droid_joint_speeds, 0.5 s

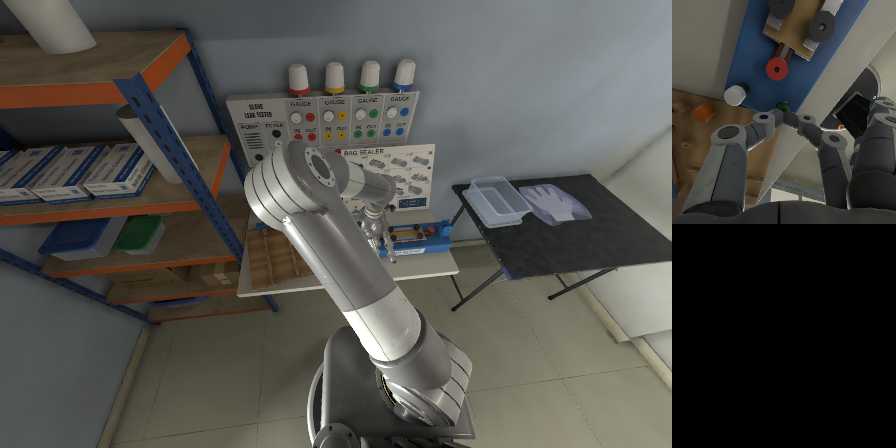R joints -56 46 -61 122 41 57 93, 506 44 945, 0 0 -100, -85 -53 0, 0, tips 0 -12 176, 30 115 165, 0 7 176, -30 116 164. Torso joints 821. Base. Camera 12 158 1684, 62 1 -79, 2 -100 0

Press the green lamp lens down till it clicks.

[0.01, 0.01, 0.02, 0.00, 0.02, -0.01, -0.01, 1.00, 0.000, 0.062, -0.041, 0.000, -0.020, 0.012, 0.000, -0.085, -0.071, 0.000, -0.017, 0.010, -0.001, 0.000, 0.000, 0.000]
